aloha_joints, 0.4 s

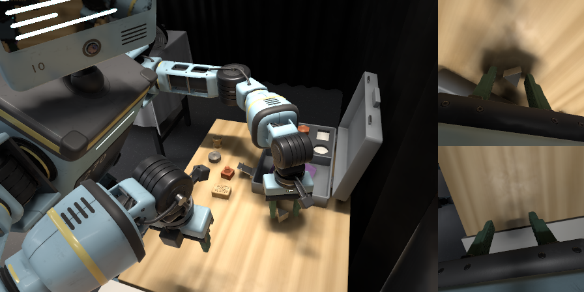R joints 142 52 -96 117 109 -83 -26, 456 -192 138, 0 19 -98, 100 1 0, 61. L joints 124 6 -93 61 92 -87 -13, 616 22 28, -1 0 -100, -93 -38 1, 49. Torso joints 296. Base. Camera 661 -493 667, -30 72 -63, 94 33 -7
[2.166, 0.104, -1.624, 1.063, 1.606, -1.525, -0.228, 0.45, 2.486, 0.907, -1.669, 2.042, 1.899, -1.453, -0.452, 0.55, 0.296, 0.000, 0.000, 0.000]

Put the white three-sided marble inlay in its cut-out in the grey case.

[2.163, 0.104, -1.625, 1.064, 1.603, -1.522, -0.227, 0.19, 2.486, 0.906, -1.669, 2.041, 1.899, -1.453, -0.452, 0.55, 0.296, 0.000, 0.000, 0.000]
